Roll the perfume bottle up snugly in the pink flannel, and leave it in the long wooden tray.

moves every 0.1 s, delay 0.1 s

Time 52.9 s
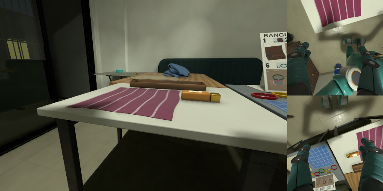C514 R544461284500600501417500556126t500425646i512574647m488574647e603419239 L462453315501600500582499443126t500575645i512426647m488426647e396419288 E535514

hold
B502501504
B506504515
B513509530
B519513544
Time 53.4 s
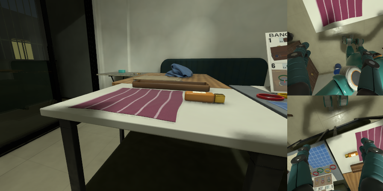C513 R544461284500600501417500556126t500425646i512574647m488574647e603419238 L462453315501600500582499443126t500575645i512426647m488426647e397419289 E535514

B524517555
B527519564
B530521571
B531522574
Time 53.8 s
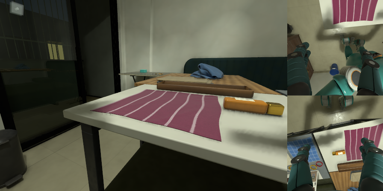C514 R544461284500600501417500556126t500425646i512574647m488574647e603419234 L462453315501600500582499443126t500575645i512426647m488426647e398419289 E535514

B531523573
B529521568
B525519561
B521515551
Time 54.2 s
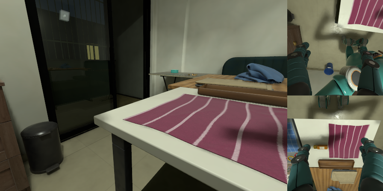C514 R544461284500600500417500556126t500425646i512574647m488574647e603419235 L462453315501600500582499443126t500575645i512426647m488426647e398419288 E535514

B516511539
B510507525
B504503511
hold
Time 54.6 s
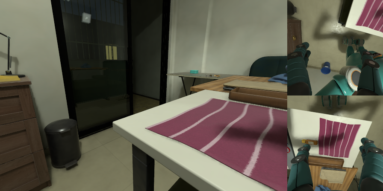C514 R544461284500600500417500556126t500425646i512574647m488574647e603419238 L462453315501600500582499443126t500575645i512426647m488426647e397419288 E535514

hold
hold
hold
hold
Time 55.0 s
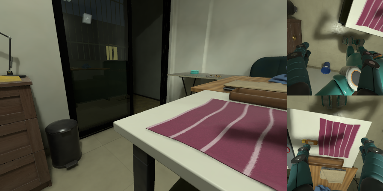C514 R544461284500600501417500556126t500425646i512574647m488574647e603419239 L462453315501600500582499443126t500575645i512426647m488426647e396419288 E535514

hold
hold
E492501
E468503
E435506
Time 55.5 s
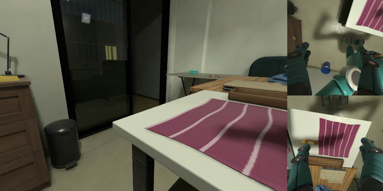C514 R543461285500600501417500555126t500425646i512574647m488574647e603419241 L461453314501600500583499445126t500575645i512426647m488426647e395419287 E534514

E403508
E383510
E381510
E397509
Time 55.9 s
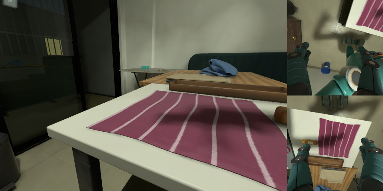C516 R518460296500600501402500518126t500425646i512574647m488574647e589418279 L430452291501600500598499481126t500575645i512426647m488426647e381419240 E511516

E430506
hold
hold
hold
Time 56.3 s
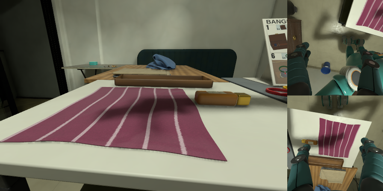C517 R497460298500600501401500488126t500425646i512574647m488574647e570418302 L414451267501600500599499511126t500575645i512426647m488426647e382418204 E494518

hold
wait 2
R505505503500496500500t500501500i500499500m500499500 L498514503t500498500i500502500m500502500
R511510506500492500500t500510500i500490500m500490500 L496530506t500490500i500510500m500510500
R515514509500489500500t500512500i500488500m500488500 L494545509t500488500i500512500m500512500e490513501
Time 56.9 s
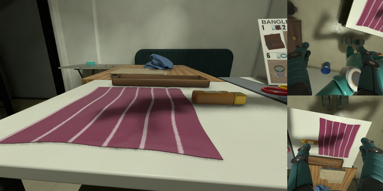C517 R497460298500600501401500485126t500425646i512574647m488574647e570418303 L414453267501600501599499512126t500575646i512426647m488426647e382419203 E494518

R518516511500487500500t500511500i500489500m500489500 L493553511t500489500i500511500m500511500e493510501
R521519512500485500500t500508499i500490499m500490499 L494557513t500492500i500511500m500511500e493508505
R522521513500483500500t500507500i500489500m500489500 L496557516t500493500i500511500m500511500
R522521513500482500500t500506500i500489500m500489500 L501554523500501501500t500494500i500511500m500511500
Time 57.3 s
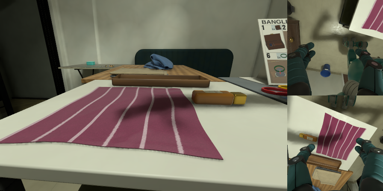C517 R504467303500600501406500467104t500438646i512560647m488560647e578425305 L411475271501600500599499512104t500562646i512440647m488440647e378424204 E494518

R522520512500483500500t500506500i500488500m500488500 L507549529t500494500i500511500m500511500
R518517511500486499500t500507500i500490500m500490500 L511536530500502500500t500494500i500511500m500511500
R514514509500488499500t500507500i500496500m500496500 L513523528501502500500t500493500i500504500m500504500
R513512507500489500500t500508500i500496500m500496500 L514517526t500492500i500504500m500504500e485564553
